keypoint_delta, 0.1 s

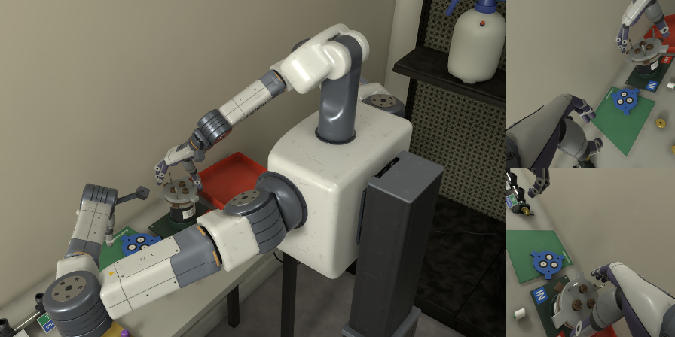R -218 1077 1349, -2 100 1, -99 -2 17, 96, tips 15 -12 123, 21 106 124, 4 107 126, -12 107 122, -28 105 102. L -372 1043 1100, 0 100 0, 43 0 -90, 38, tips 15 -20 124, 24 -73 126, 7 -73 125, -10 -40 66, -21 -39 60. Base. Camera 1227, -1 61 80, 100 1 0

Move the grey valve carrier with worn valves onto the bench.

R500515500t500500500i500500500m500500500r500499500l500500501 L500500500498500504502500496t500500500i500500500m500500500r500500500l501499500
